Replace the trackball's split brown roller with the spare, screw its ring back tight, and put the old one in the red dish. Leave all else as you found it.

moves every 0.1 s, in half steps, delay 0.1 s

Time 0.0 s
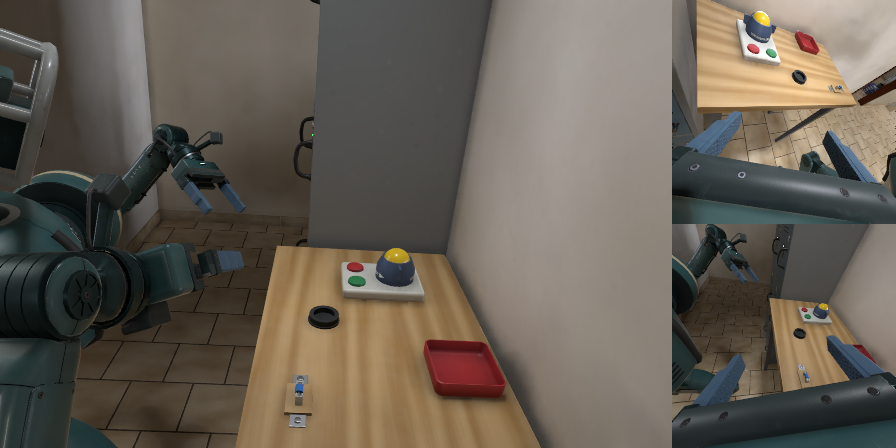C523 R466573375522542588592460496110e454611283 L452600493567555450459471413110e367628517

hold
R500496500 L500496500
R500488500e500488500 L500488500e500488500
R500478500e498478500 L500478500e500478498
R500468500e498468500 L500468500e498466498
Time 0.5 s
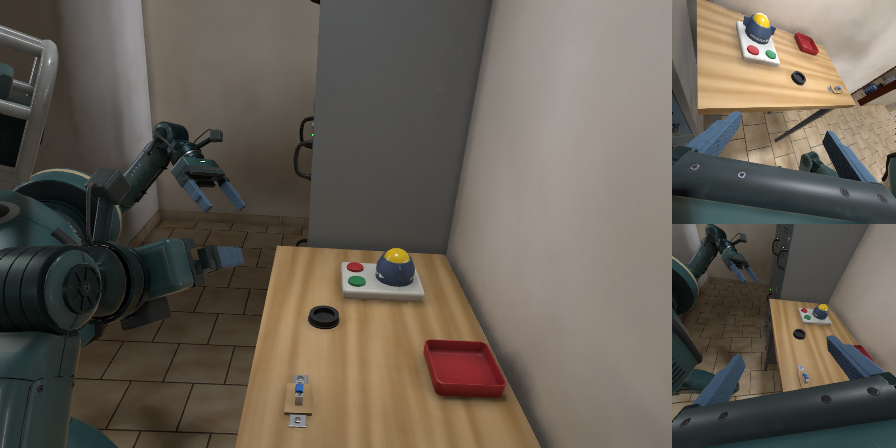C523 R466571375522542588592460496110e454608283 L452598493567555450459471413110e367625517

R500458500e500458500 L500458500e500458500
R500450500e504450500 L500450500e502452504
R500448500e506450502 L500448500e504452506
R500454500e504454502 L500454500e502456502
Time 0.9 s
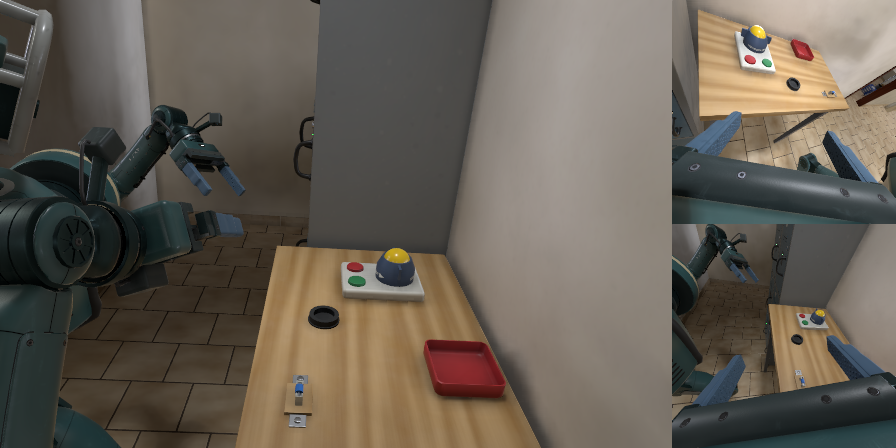C523 R466560375522542588592460496110e455598283 L452587493567555450459471413110e368615518

R500458500e500458500 L500458500e500458500
R500460500e500460500 L500460500e500460500
R500460500e500460500 L500462500e500462500
R500464500e498464500 L500464500e500464498
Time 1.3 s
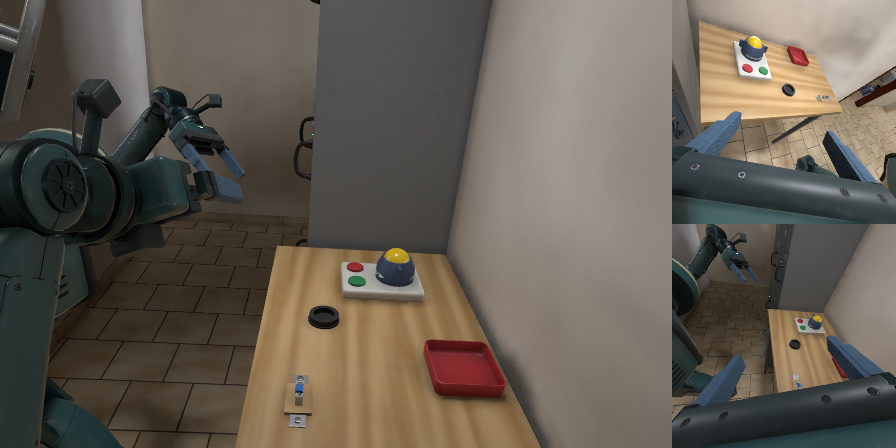C523 R466551375522542588592460496110e455589283 L452578493567555450459471413110e368606518

R500462500e498462500 L500462500e500462498
R500458500e500458500 L500458500e500458500
R500456500e500458500 L500458500e500458500
R500458500e500458500 L500458500e498458500
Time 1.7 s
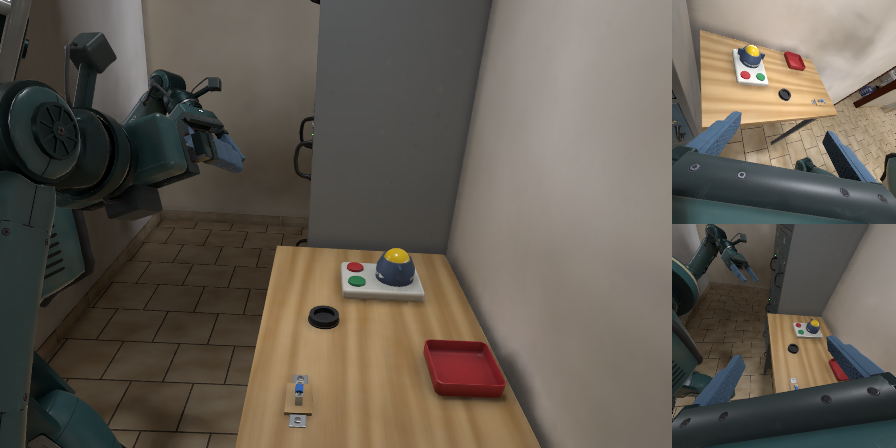C523 R466542375522542588592460496110e455580283 L452569493567555450459471413110e368597518

R500456500e500456500 L500456500e500456500
R500458500e500458500 L500456500e500456500
R500456500e500456500 L500456500e500456500
R500458500e500458500 L500458500e500458500
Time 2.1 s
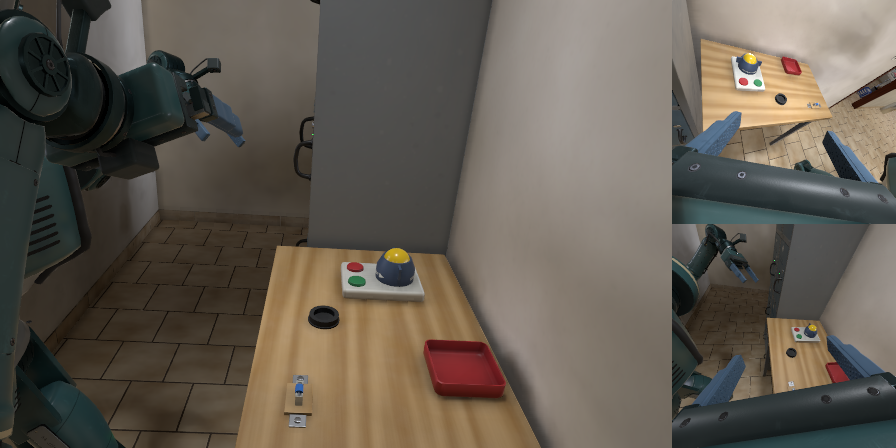C523 R466533375522542588592460496110e455571283 L452560493567555450459471413110e368588518

R500460500e498460500 L500460500e500460500
R500464500e496464498 L500464500e498462498
R500472500e492470496 L500472500e494468494
R500482500e494480498 L500484500e494480494
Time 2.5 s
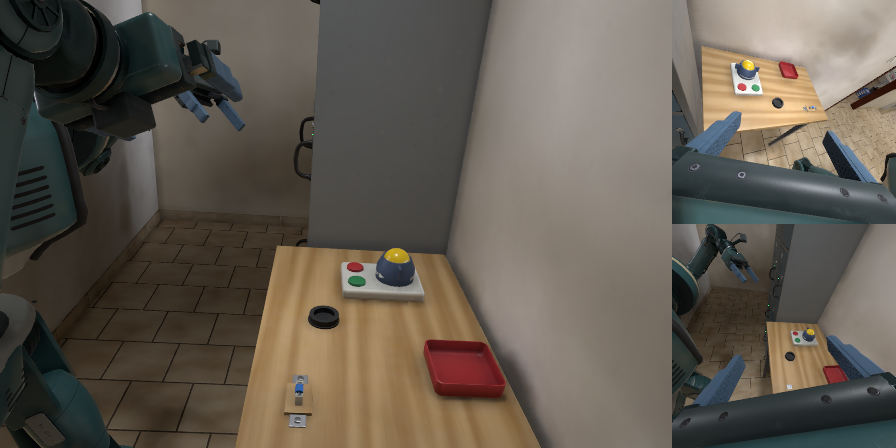C523 R466525375522542588592460496110e454563283 L452552493567555450459471413110e367579517

hold
L500498500
hold
hold
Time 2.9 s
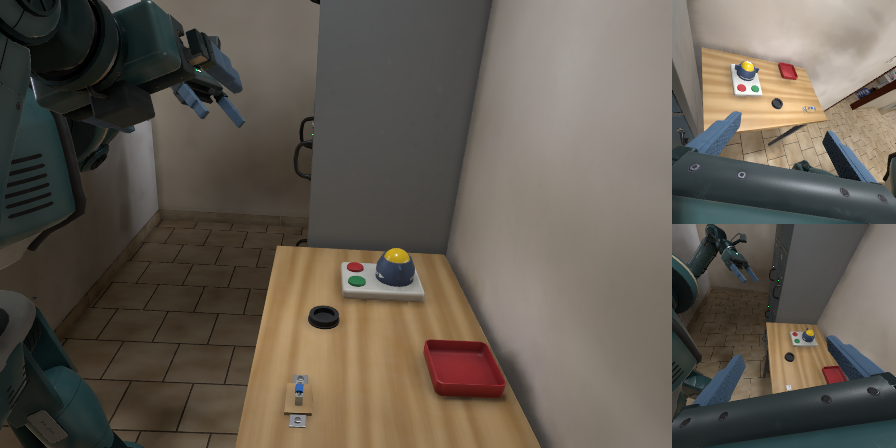C523 R466524375522542588592460496110e454562282 L452551493567555450459471413110e367578517

hold
hold
B503504505
B508510512
B513517519
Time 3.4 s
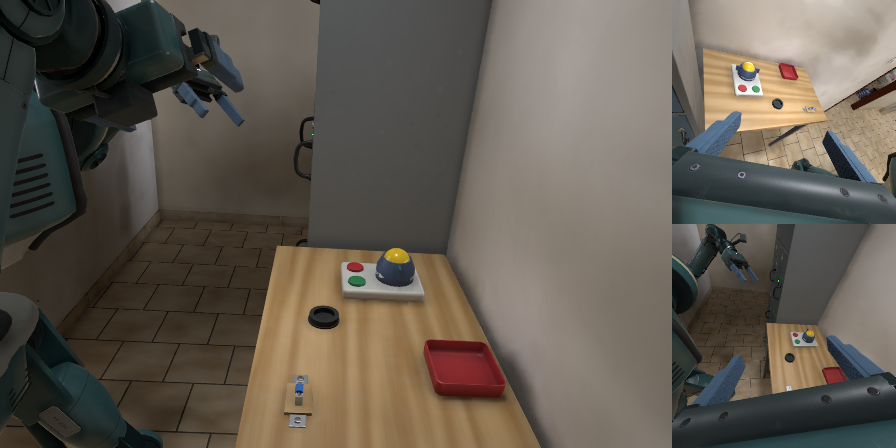C523 R467524378521541589592460497110e457562286 L451551496568555452461472412110e366578519

B518523526
B521528532
B524532536
B525535538
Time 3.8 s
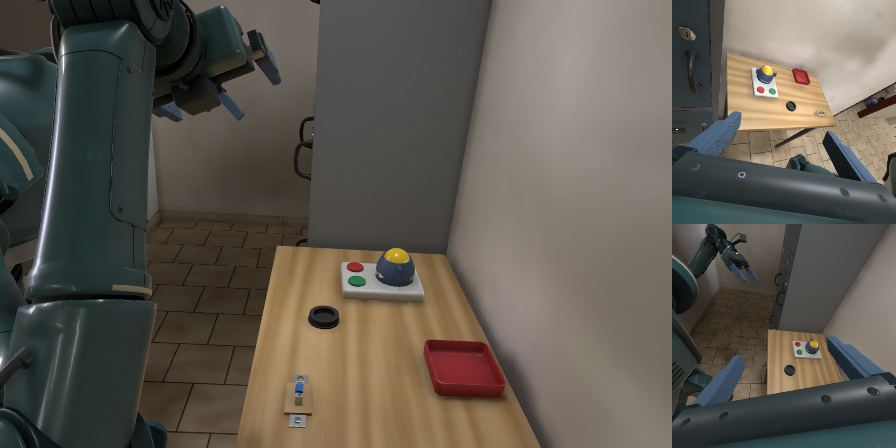C523 R475524399512542590591460506110e474562305 L449551514572555458469471409110e362578529

B526536539
B525535539
B524533537
B522529533
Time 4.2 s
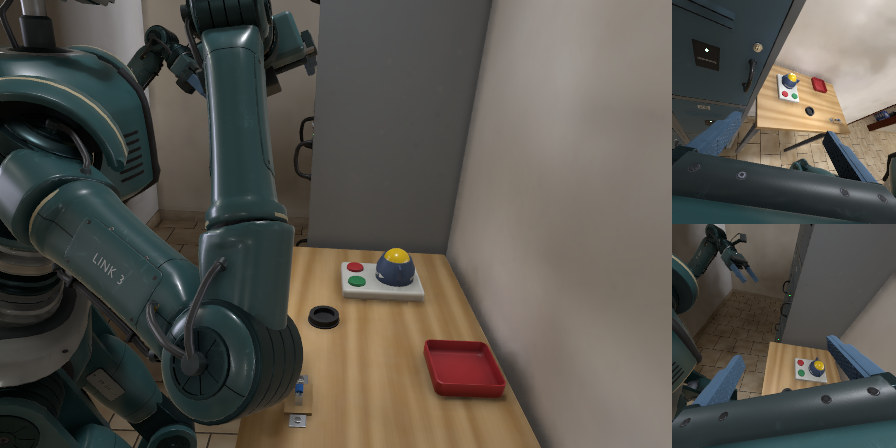C523 R483524427502542591590460517110e492562333 L443551538576555467480471406110e355578543

B519524529
B515519523
B510513515
B504506507
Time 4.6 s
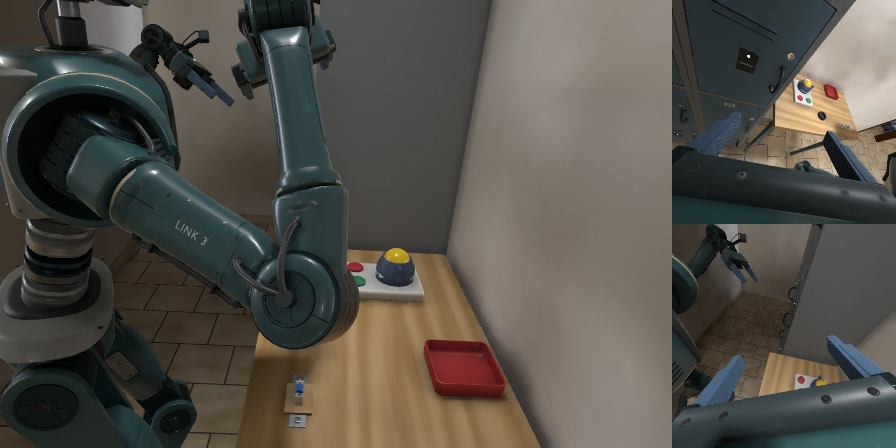C523 R486524443495542591589460523110e502562351 L439551552579555472487471405110e350578550

hold
hold
hold
hold
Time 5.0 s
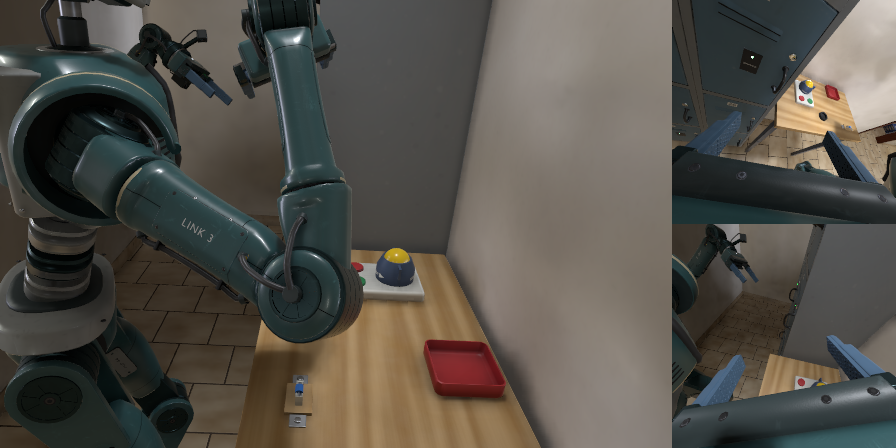C523 R486524443495542591589460523110e502562351 L438551551579555472487471405110e350578550

hold
hold
R514502507497506514500
R529504516496514532500
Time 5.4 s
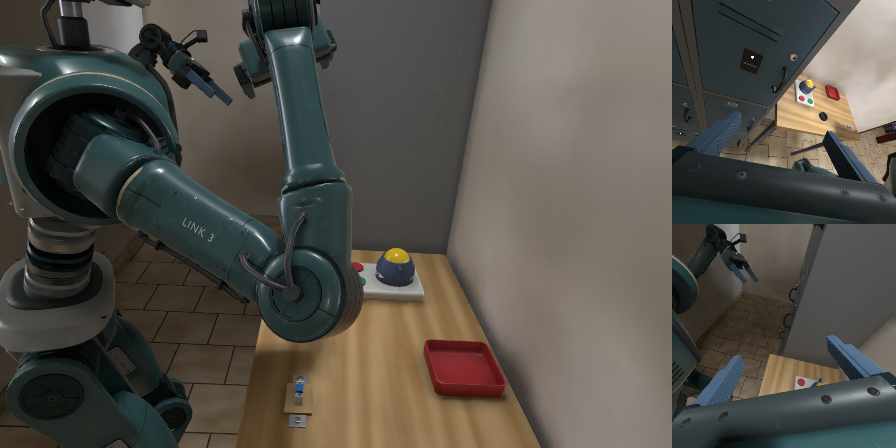C523 R487524444495542591591464522110e502561351 L438551552579555472487471405110e350578550

R545506525493522550500
R556510533490528566500
R566518540488534575500
R572526546485538581500
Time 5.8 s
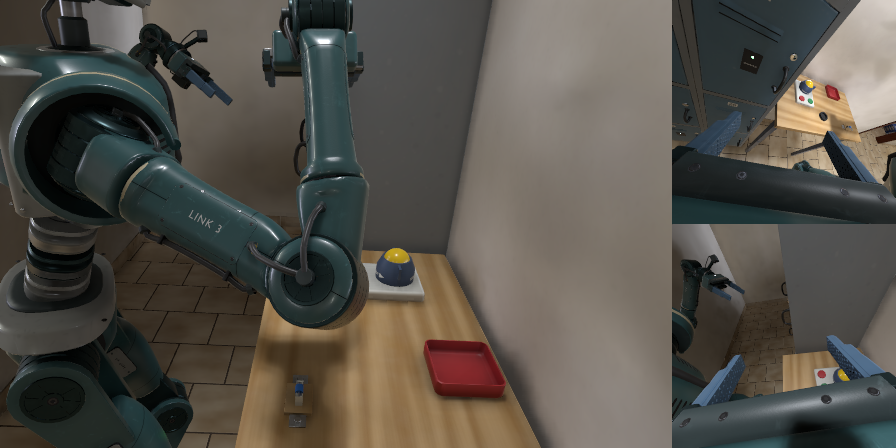C523 R499527451493546589599510503110e504560355 L438551552579555472487471405110e350578550

R569536550481542583500
R565546552477544581500
R563554552474546579500
R559562553472548577500e519498551
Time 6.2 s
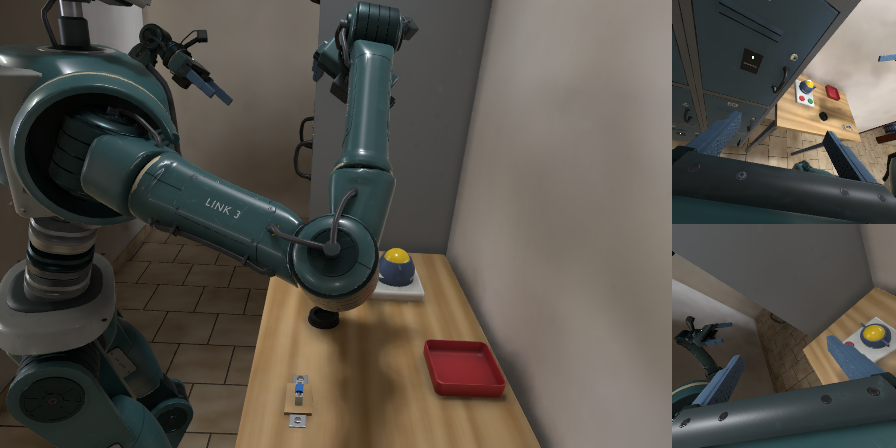C523 R513536462490555583571562467110e509558363 L438551552579555472487471405110e350578550

R555568553470552572500e517500553
R551576551466554572500
R545580547464556566500
R540586544460560562500
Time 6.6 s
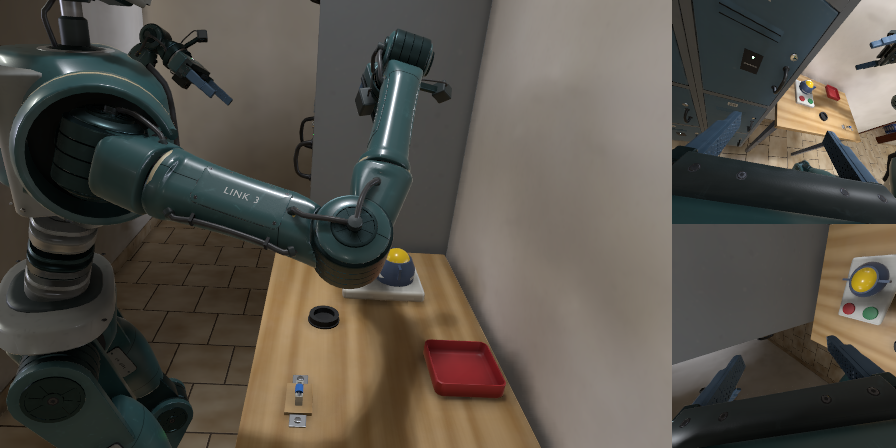C523 R525552473488568572512573433110e512557375 L438551552579555472487471405110e350578550

R536588540459564558500
R534590534457566552500
R531592526457570546500
R529592520456572542500
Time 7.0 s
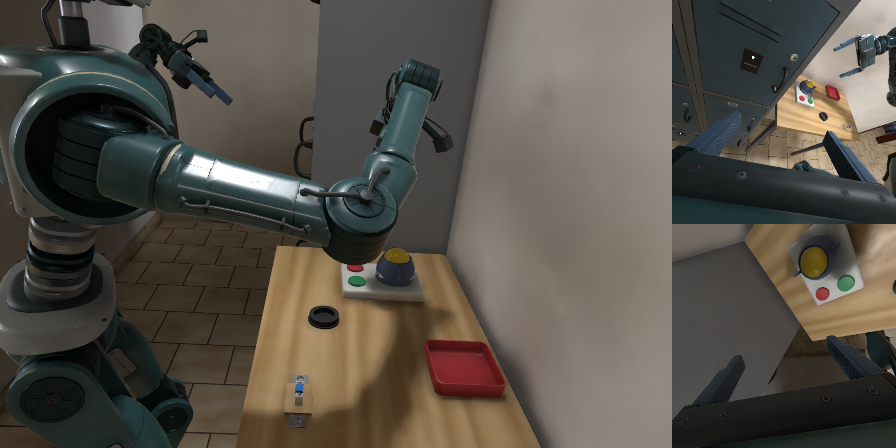C523 R532572480489584553450542424110e514556387 L438551552579555472487471405110e350578550

R529590512454576533500
R530584506455578526500
R528580498455582520500
R529572490455582512500
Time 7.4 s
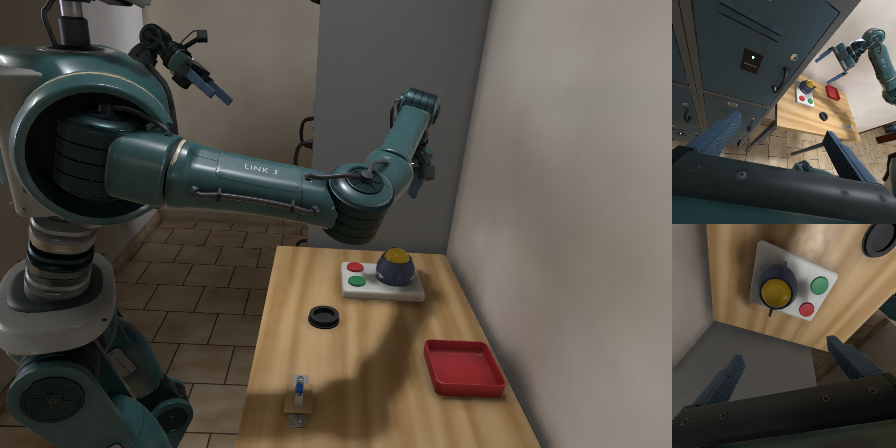C523 R539591482493596527409505460110e513555400 L438551552579555472487471405110e350578550

R529560484460576504500
R525548483466566500500
R517536485474550499500
R511522489482532499500
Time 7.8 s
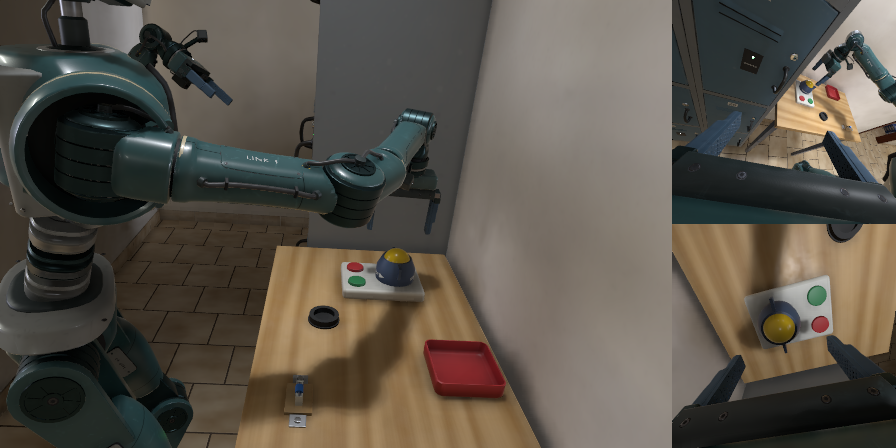C523 R544602478499600504400499508110e511555410 L438551552579555472487471405110e350578550

R506510494492516498500
hold
R500500500500500500500
hold
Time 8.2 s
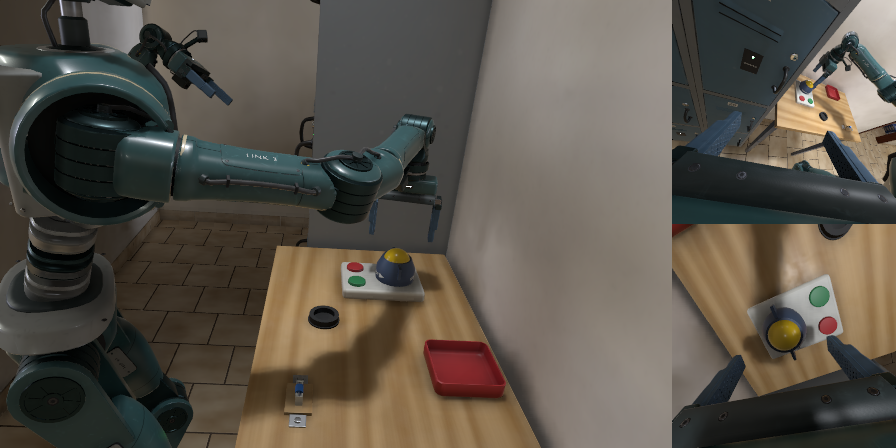C523 R545603477500600500401500515110e511555411 L438551552579555472487471405110e350578550

hold
R498516498500498500490
R498536496
R498556496
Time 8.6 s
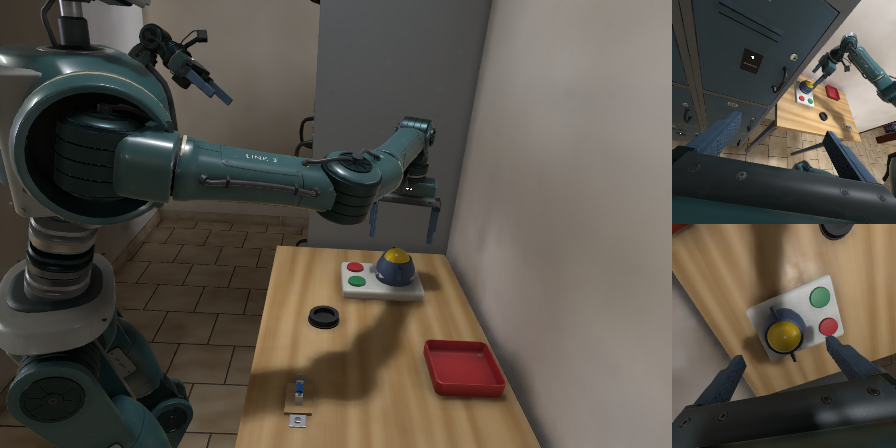C523 R545607477500600500401500514100e511556411 L438551552579555472487471405110e350578550

R498566496
R500568496
R500562498
R500546500
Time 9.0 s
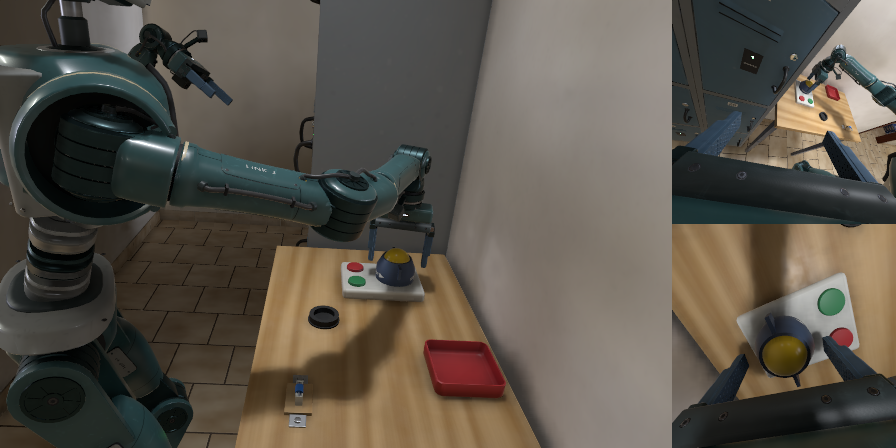C523 R545621476500600500401500514100e509563411 L438551552579555472487471405110e350578550

R500530500
R500516502
hold
R500500500
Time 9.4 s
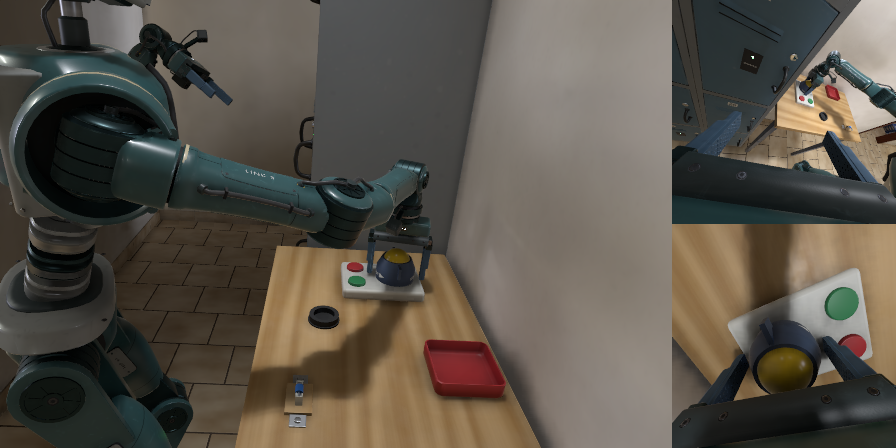C523 R545625476500600500401500514100e509565412 L438551552579555472487471405110e350578550

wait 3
R500500500500500500460
R500500500500500500460
R500500500500500500460
R500500500500500500460
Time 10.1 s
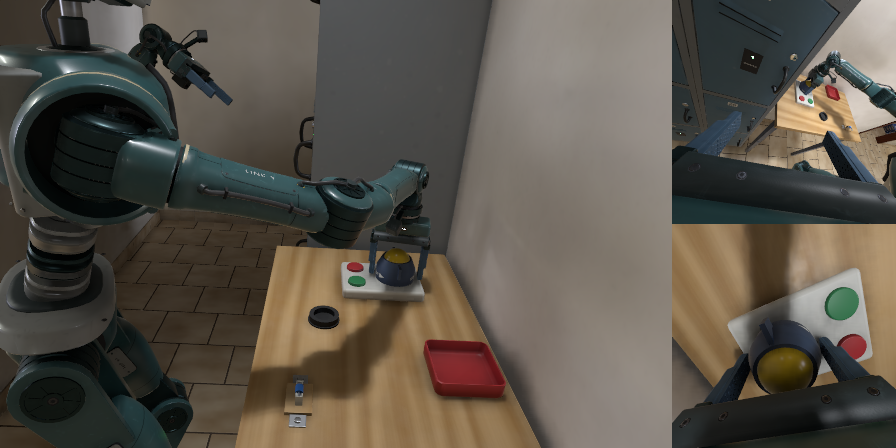C523 R545625476500600500401500514082e509565411 L438551552579555472487471405110e350578550

R500500500500500500490
R500500500500500500490
R502500500500488500490
R502502500500466500500
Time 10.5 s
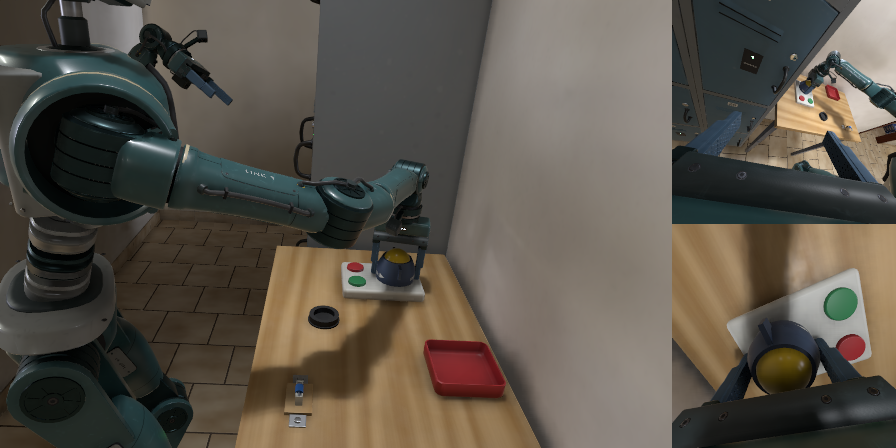C523 R544625476500600500401500513080e509565411 L438551552579555472487471405110e350578550

R502502500500438500500
R502502500502410500500
R502502500502394500500
R502502500502388500500
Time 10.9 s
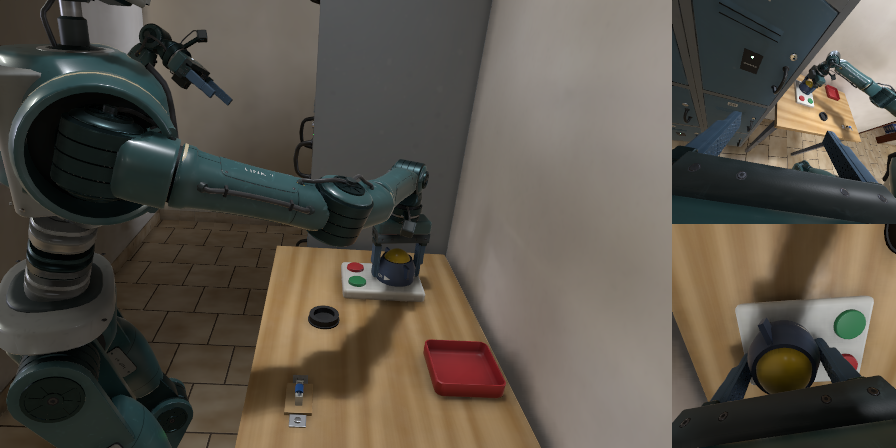C523 R544625476500600500408500461080e509563411 L438551552579555472487471405110e350578550

R502502500502390500500
R502502500502390500500
R502500500502390502500
R502500500502390502500
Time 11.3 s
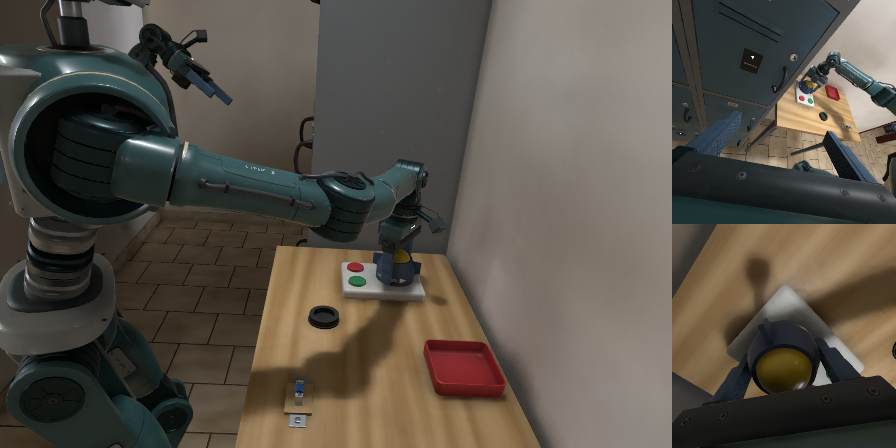C523 R544625476500600499466499406080e509562411 L438551552579555472487471405110e350578550

R502500502502390502500
R502498502502392502500
R502498502502392502500
R502498500504390502500
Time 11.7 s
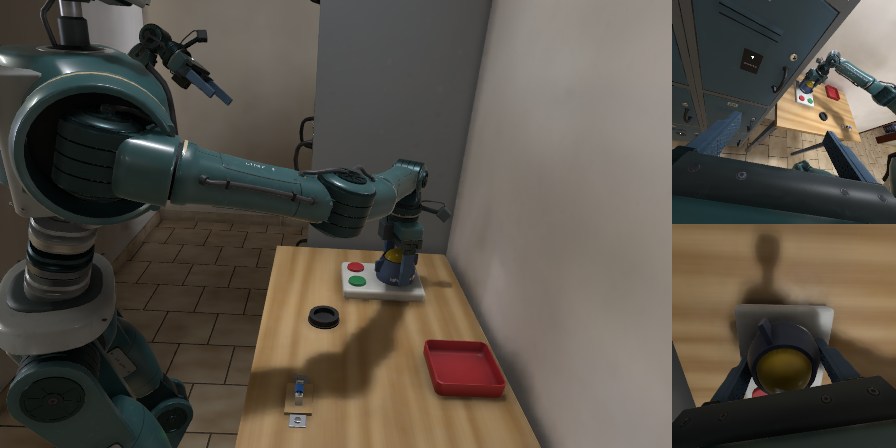C523 R545625476500600499546499411080e510560412 L438551552579555472487471405110e350578550

R500498500502390502500
R500498500502390502500
R500498500502390502500
R500498500502390502500
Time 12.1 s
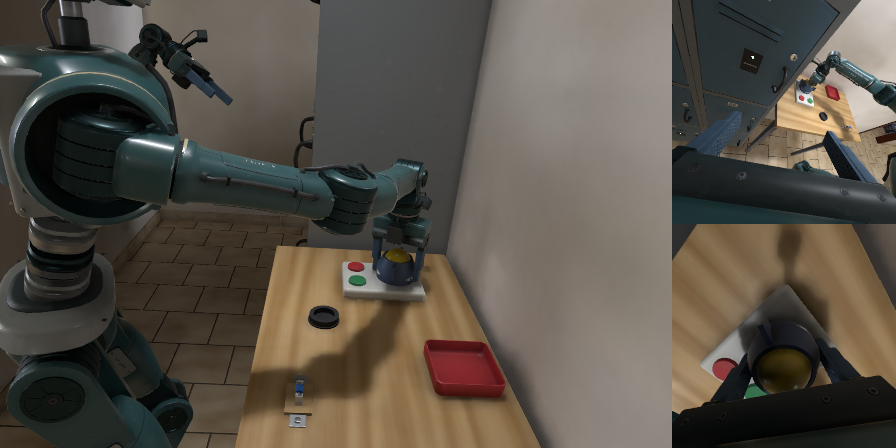C523 R545625476501600499597499474080e510559411 L438551552579555472487471405110e350578550

R500498500502392502500
R500498500502390504500
R500498500500390504500
R500498500500390502500
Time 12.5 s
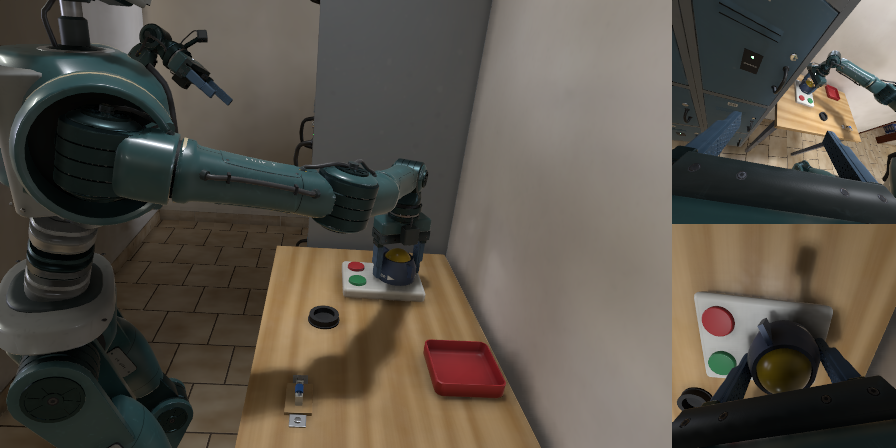C523 R545625476500600500585500553080e510558411 L438551552579555472487471405110e350578550

R498500500500390502500
R498498500500392502500
R498498500498390502500
R500498500498390502500
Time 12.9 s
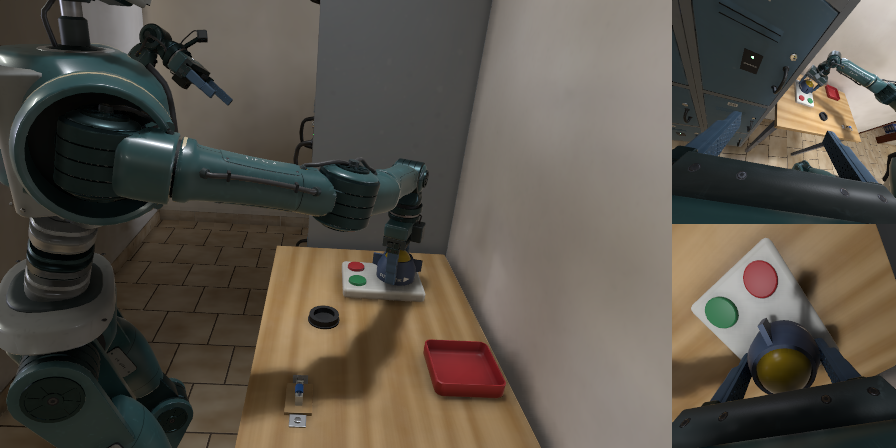C523 R545625476501600501519499598080e511558410 L438551552579555472487471405110e350578550

R500498500498390502500
R500498500500392502500
R500498500500404500500
R500498500498424500500
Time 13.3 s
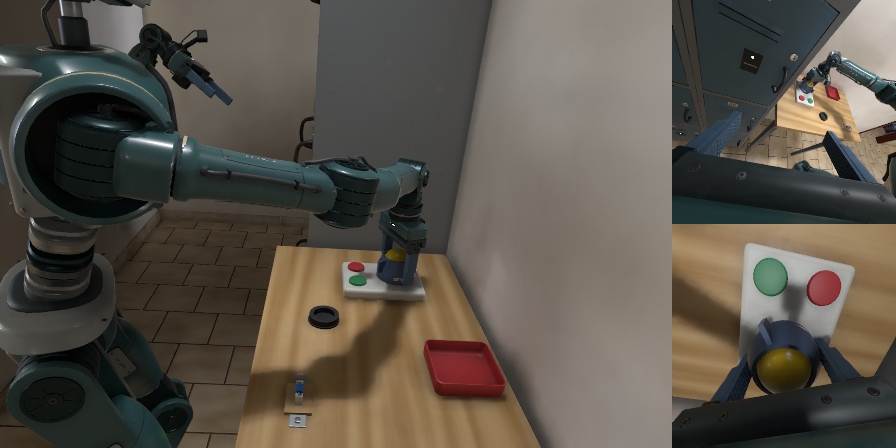C523 R545625476500600501441499581080e511557411 L438551552579555472487471405110e350578550

R500498500498452500500
R500498500498478500500
hold
hold
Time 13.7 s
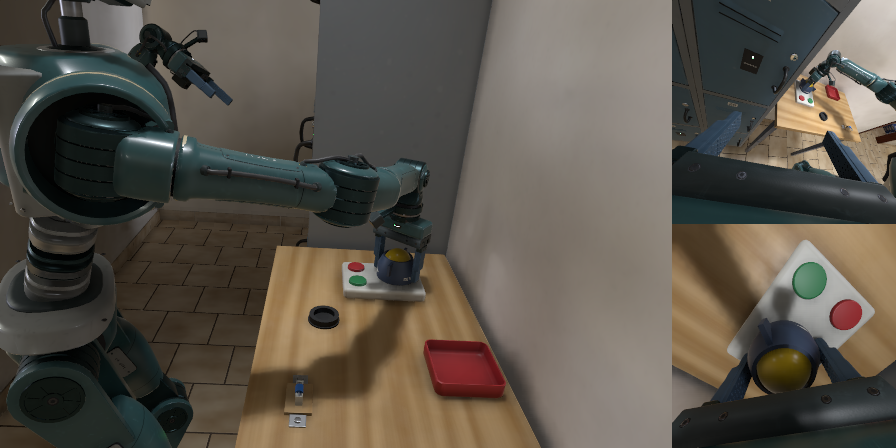C523 R545625476500600500420500560080e511557411 L438551552579555472487471405110e350578550

R500498500500500500530
hold
hold
hold
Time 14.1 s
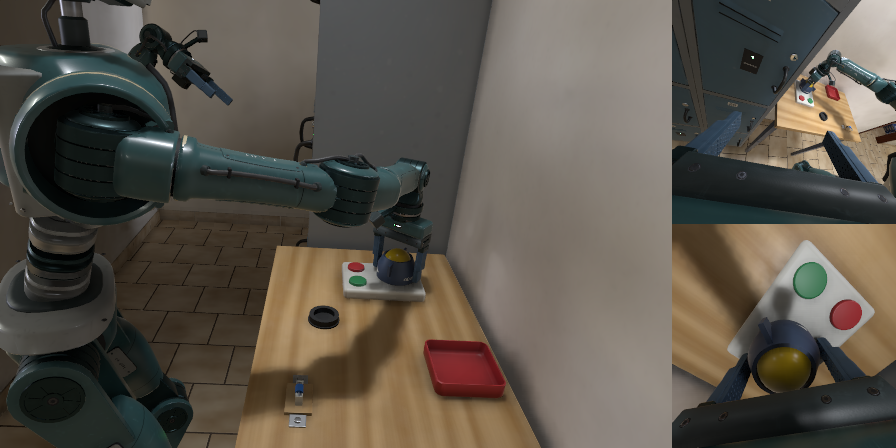C523 R545624477500600500420500560095e511557411 L438551552579555472487471405110e350578550

hold
hold
R498500500500504500500
R500500500500522500500
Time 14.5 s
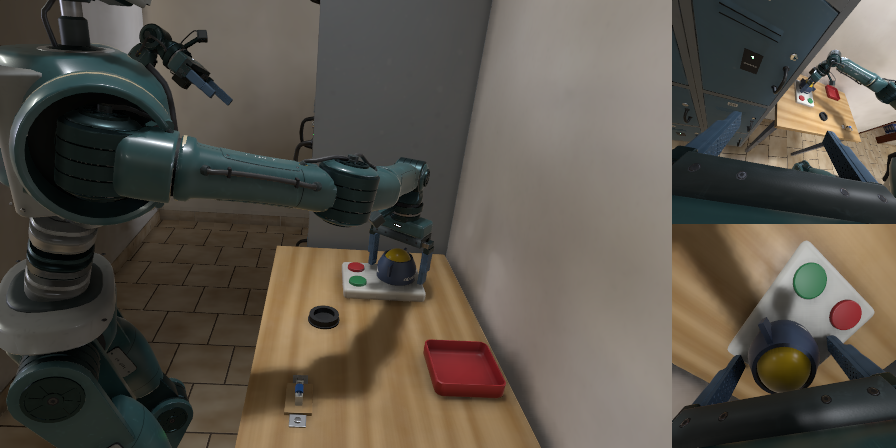C523 R545625476500600500420500560110e511557411 L438551552579555472487471405110e350578550

R500502500500544500500
R500502500498572500500
R500500500498592500500
R500500500500600500500
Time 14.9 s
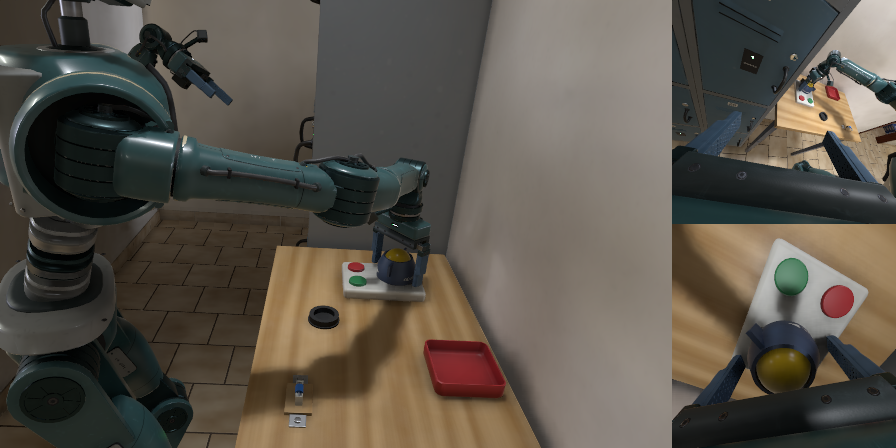C523 R545625476500600500451500587110e510557412 L438551552579555472487471405110e350578550

R500500500500602500500
R500500500500604500500
R500500500500602500500
R500500500498602500500
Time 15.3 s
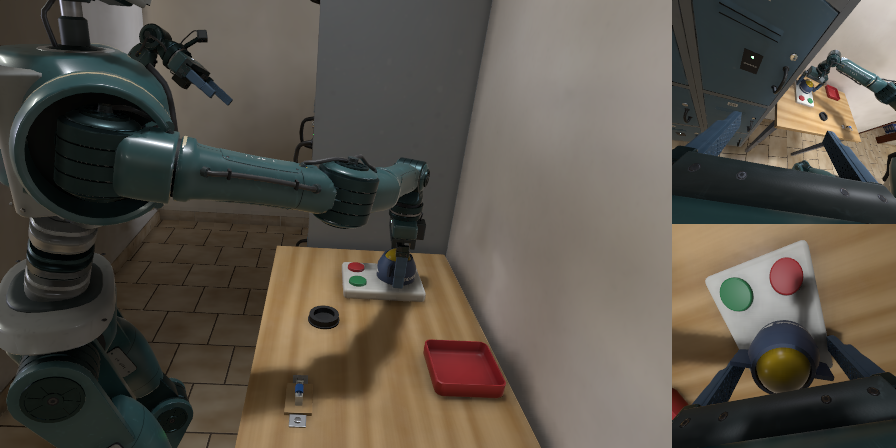C523 R545625477500600500526500597110e510558411 L438551552579555472487471405110e350578550

R500500500498602500500
R498500500500602498500e500510496
R500500498500602498500
R500502498500602500500
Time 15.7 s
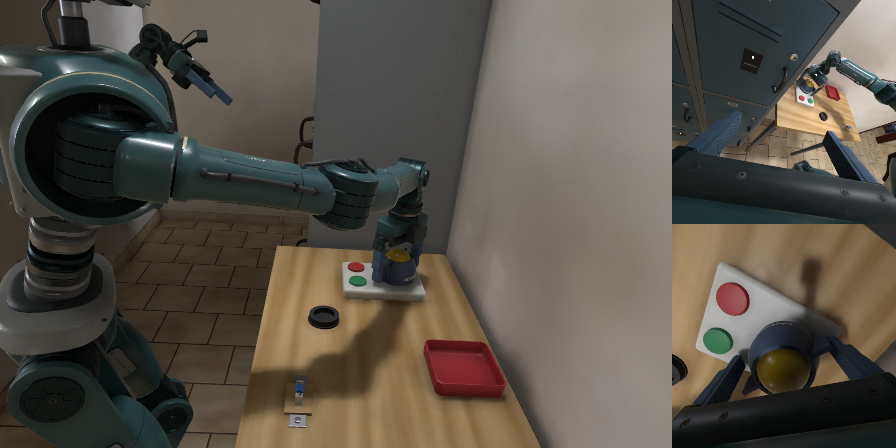C523 R544625477500600500586500552110e510559411 L438551552579555472487471405110e350578550

R500502500500602500500
R500500500500602500500
R500500500500602500500
R500500500498602500500
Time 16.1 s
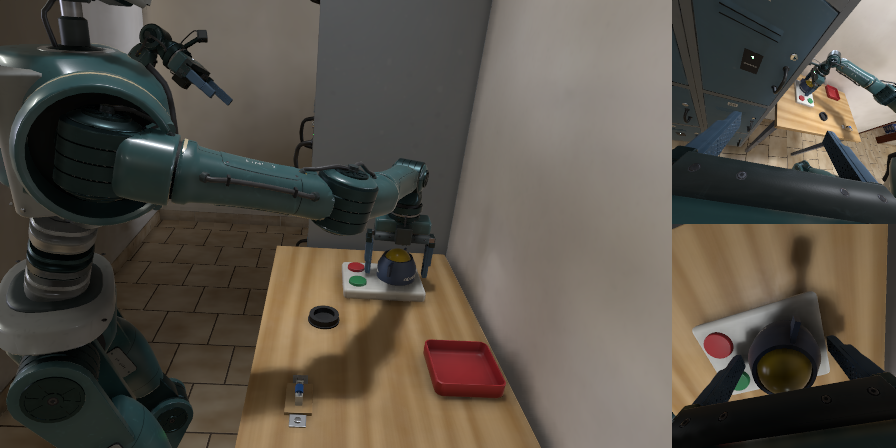C523 R545625476500600500597500477110e510560411 L438551552579555472487471405110e350578550

R500500500498602500500
R500500500500602500500
R500500500500598500500
R500500500500582500500
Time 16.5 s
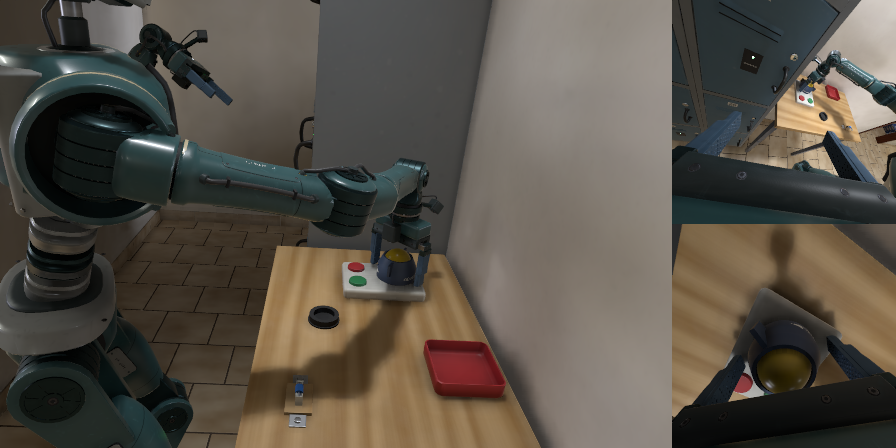C523 R545625476500600500554500416110e510561411 L438551552579555472487471405110e350578550

R500502500500558500500
R500502500498532500500
R500500500
R500498500500500500500
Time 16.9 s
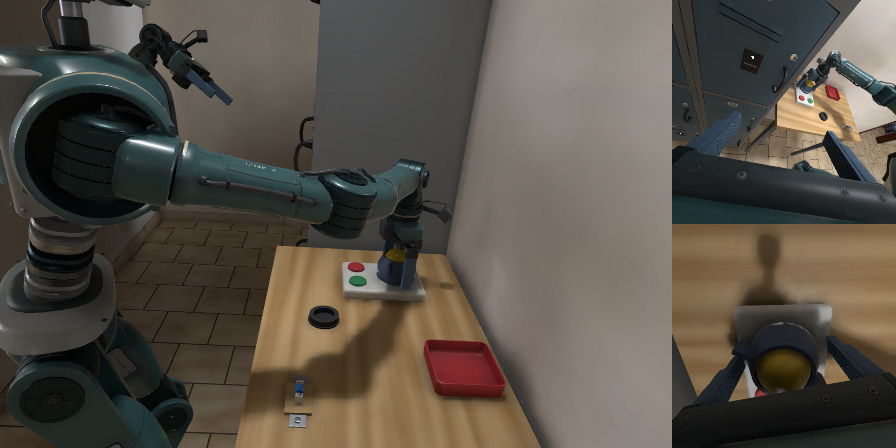C523 R545625476500600500520500402110e510561411 L438551552579555472487471405110e350578550

R500500500
R500500500500500500460
R498500500500500500460
R500500500500500500460
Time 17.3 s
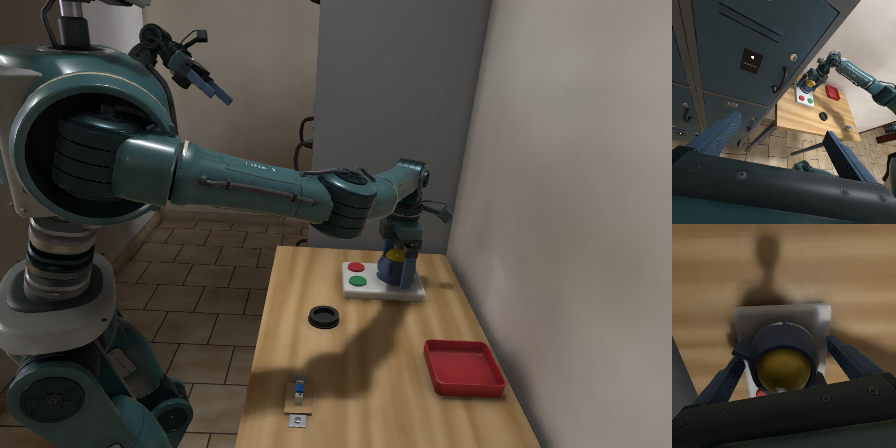C523 R545625476500600500520500402103e510561411 L438551552579555472487471405110e350578550

R500500500500500500460
R500500500500500500460
R500500500500500500460
R500500500500496500490
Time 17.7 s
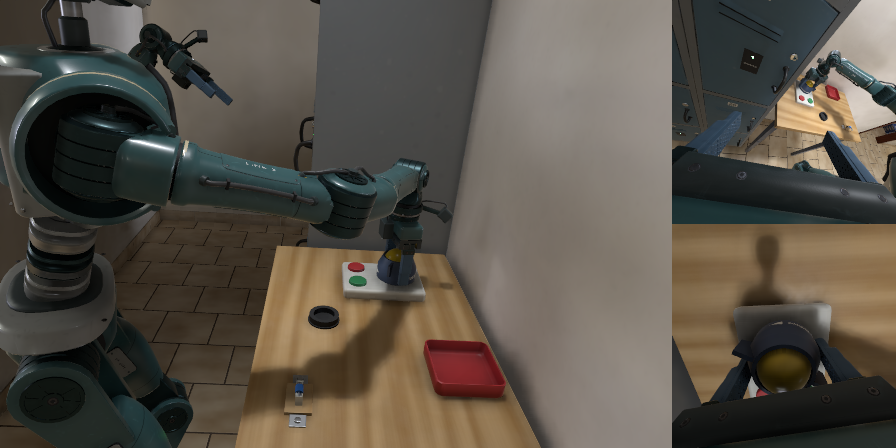C523 R545625476500600500520500402081e510561411 L438551552579555472487471405110e350578550

R500500500500478500490
R500500500500456500490
R500500500500428500500
R500500500502408500500
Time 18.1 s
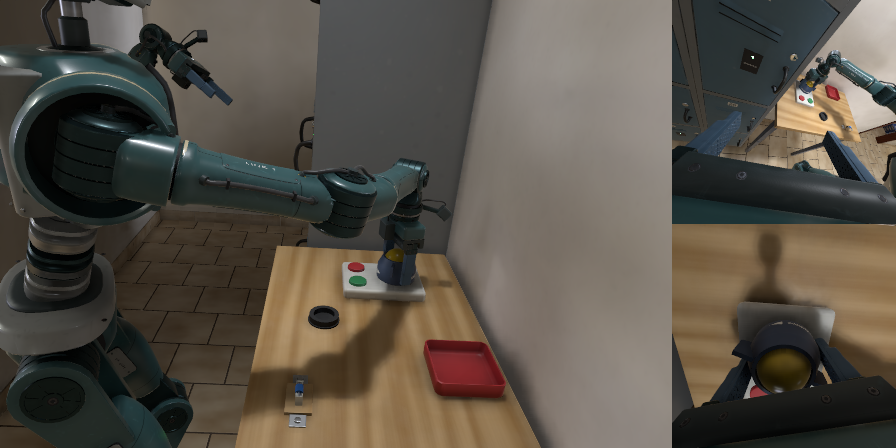C523 R545625476500600500543500410081e510560411 L438551552579555472487471405110e350578550

R500500500502398500500
R500500502502398500500
R500500502502398502500
R500500502502398502500
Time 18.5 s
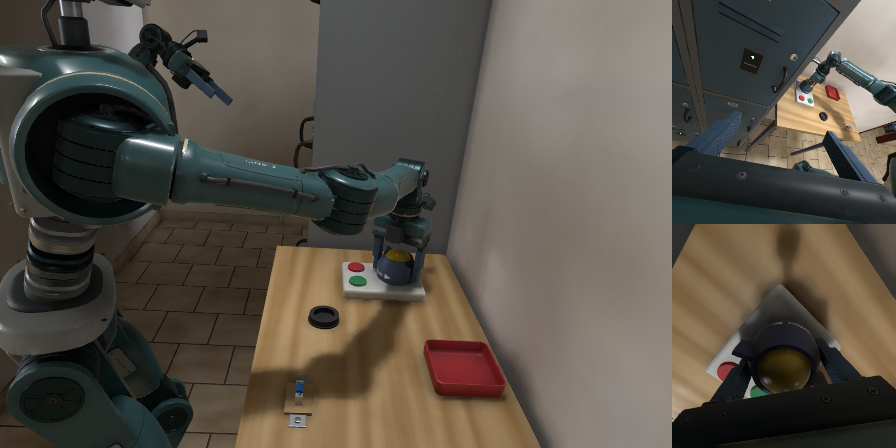C523 R545625476500600499593499464081e510559411 L438551552579555472487471405110e350578550

R500500502502396502500
R500500502502398502500
R500500502502398502500
R498500502502398502500
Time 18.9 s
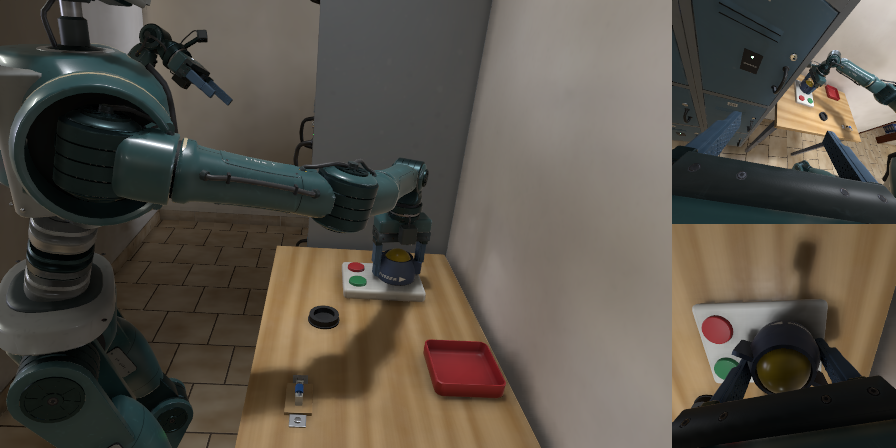C523 R545625476501600499592499539081e510558411 L438551552579555472487471405110e350578550

R498500502500398502500
R498500502500396502500
R498500502500396504500
R498500502500396504500
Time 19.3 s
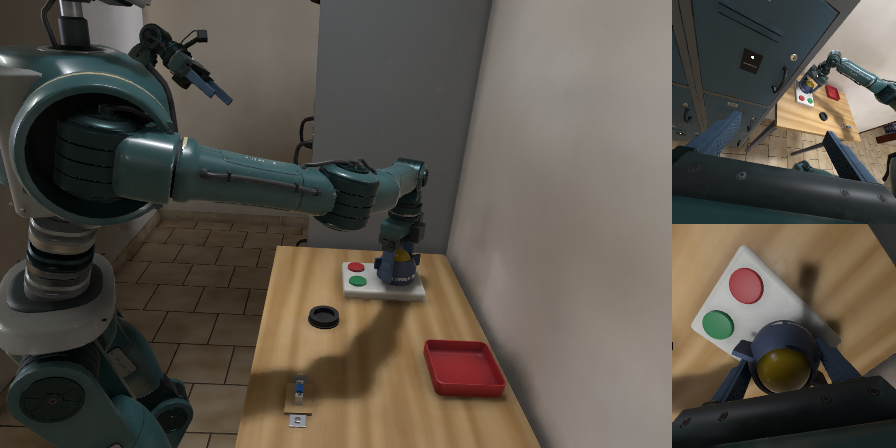C523 R545625476501600500538500593081e511558411 L438551552579555472487471405110e350578550

R498500500500398502500
R498498500500398502500
R498498500500398502500
R498496500500400502500
